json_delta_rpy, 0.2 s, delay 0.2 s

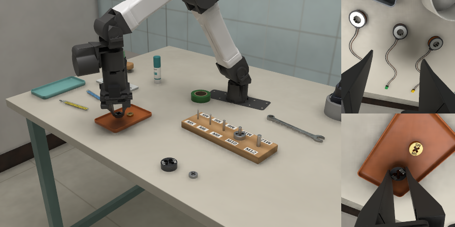R 370 -521 32, -1 0 -100, -63 78 0, 24. L 397 294 115, -1 3 -100, 2 100 3, 75. Camera 1066 113 491, -75 -49 -45, -54 84 -2

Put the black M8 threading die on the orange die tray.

{"right": {"position": {"x": -0.1, "y": 0.1, "z": -1.0}, "grip": 0.26}}
